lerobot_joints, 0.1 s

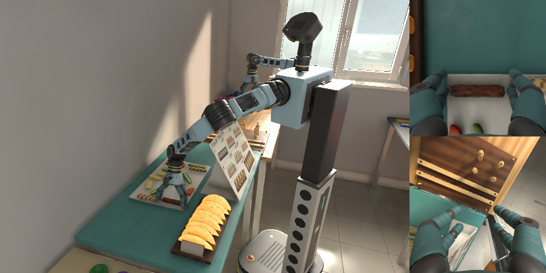R joints 91 52 -81 108 -87 99 8, 454 -199 1147, 0 0 -100, -67 -74 0, 53, tips 19 -35 131, 19 35 131, -19 35 131, -19 -35 131. L joints 50 89 -95 90 -112 56 39, 280 604 866, -14 31 -94, 91 41 0, 107, tips 19 61 131, 19 -61 131, -19 -63 131, -19 63 131. Torso joints 824. Base. Camera -494 1212 1629, 62 -66 -42, -72 -69 1
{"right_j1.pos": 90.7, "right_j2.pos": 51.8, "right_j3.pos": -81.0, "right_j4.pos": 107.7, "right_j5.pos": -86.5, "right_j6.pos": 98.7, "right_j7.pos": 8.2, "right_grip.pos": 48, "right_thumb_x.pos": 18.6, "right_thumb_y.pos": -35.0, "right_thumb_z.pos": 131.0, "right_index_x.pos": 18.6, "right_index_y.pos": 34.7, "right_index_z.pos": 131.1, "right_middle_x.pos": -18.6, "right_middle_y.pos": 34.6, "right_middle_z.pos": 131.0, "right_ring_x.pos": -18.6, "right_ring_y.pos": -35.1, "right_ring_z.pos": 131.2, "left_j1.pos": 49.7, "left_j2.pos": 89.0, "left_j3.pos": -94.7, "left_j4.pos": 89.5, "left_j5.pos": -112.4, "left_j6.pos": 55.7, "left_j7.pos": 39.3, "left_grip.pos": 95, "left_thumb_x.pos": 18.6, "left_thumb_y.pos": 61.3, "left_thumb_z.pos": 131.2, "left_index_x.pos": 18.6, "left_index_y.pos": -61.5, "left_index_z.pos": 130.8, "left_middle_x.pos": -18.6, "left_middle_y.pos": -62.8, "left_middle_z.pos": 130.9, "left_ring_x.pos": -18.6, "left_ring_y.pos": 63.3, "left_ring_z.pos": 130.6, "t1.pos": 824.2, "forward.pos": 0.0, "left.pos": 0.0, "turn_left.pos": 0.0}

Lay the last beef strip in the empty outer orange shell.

{"right_j1.pos": 90.8, "right_j2.pos": 51.8, "right_j3.pos": -81.0, "right_j4.pos": 107.6, "right_j5.pos": -86.5, "right_j6.pos": 98.7, "right_j7.pos": 8.2, "right_grip.pos": 48, "right_thumb_x.pos": 18.6, "right_thumb_y.pos": -35.3, "right_thumb_z.pos": 131.0, "right_index_x.pos": 18.6, "right_index_y.pos": 34.6, "right_index_z.pos": 131.1, "right_middle_x.pos": -18.6, "right_middle_y.pos": 34.5, "right_middle_z.pos": 131.1, "right_ring_x.pos": -18.6, "right_ring_y.pos": -35.4, "right_ring_z.pos": 131.2, "left_j1.pos": 49.8, "left_j2.pos": 88.8, "left_j3.pos": -94.6, "left_j4.pos": 89.3, "left_j5.pos": -112.2, "left_j6.pos": 56.2, "left_j7.pos": 38.9, "left_grip.pos": 88, "left_thumb_x.pos": 18.6, "left_thumb_y.pos": 58.3, "left_thumb_z.pos": 132.2, "left_index_x.pos": 18.6, "left_index_y.pos": -55.5, "left_index_z.pos": 132.8, "left_middle_x.pos": -18.6, "left_middle_y.pos": -56.8, "left_middle_z.pos": 132.9, "left_ring_x.pos": -18.6, "left_ring_y.pos": 56.3, "left_ring_z.pos": 132.6, "t1.pos": 824.0, "forward.pos": -0.1, "left.pos": 0.2, "turn_left.pos": 0.0}
